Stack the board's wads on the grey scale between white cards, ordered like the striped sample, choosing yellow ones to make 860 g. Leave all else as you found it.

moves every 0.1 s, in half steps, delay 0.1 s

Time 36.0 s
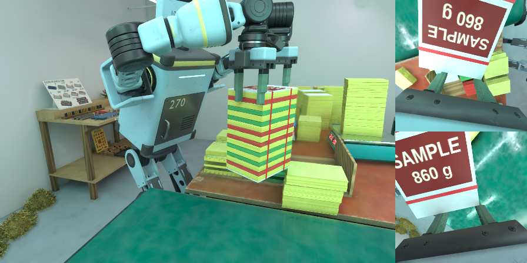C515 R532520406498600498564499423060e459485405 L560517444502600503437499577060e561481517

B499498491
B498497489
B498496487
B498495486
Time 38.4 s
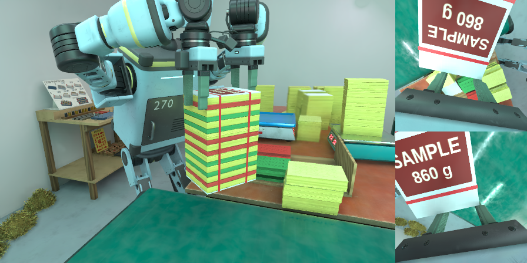C515 R496520392498600498548499412060e424485405 L531517424503600503453499588060e546481495

B497495483
B498495484
B498495485
B498495486
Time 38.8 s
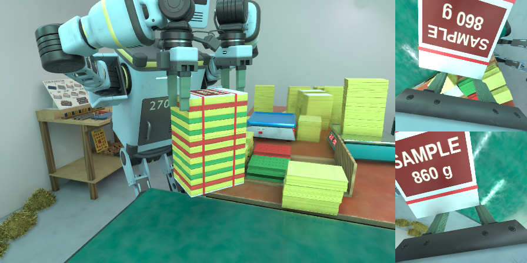C515 R486520389498600498543499410060e415485406 L523517419503600503457499590060e542481490

B498496487
B498496490
B499497492
B499498494
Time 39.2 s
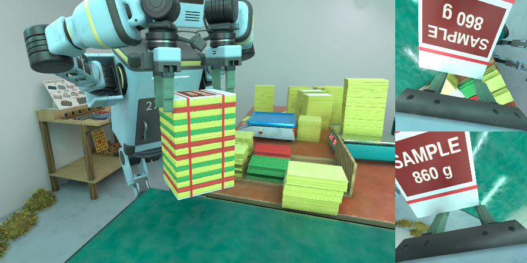C515 R478520388498600499539500408060e408485407 L516517416503600502461499592060e538481486

hold
hold
hold
hold
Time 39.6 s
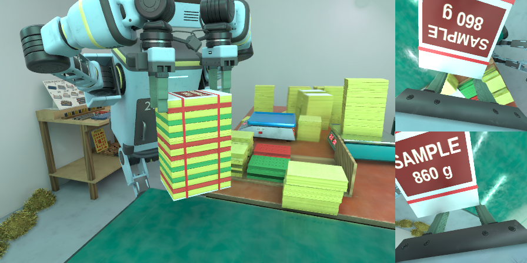C515 R476520387498600499539500408060e406485408 L514517415503600502462499592060e537481485

hold
hold
hold
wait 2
R502526514 L472526499
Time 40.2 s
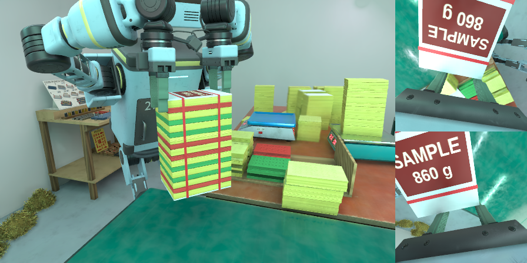C515 R476520387497600498539500408060e407485407 L514517415503600502461499592060e537481485

R490558518 L460560501496504502500
R484576518502504498500 L456578501
R484576518502504498500 L454578503498504504500
R486578520 L456580505498506504500
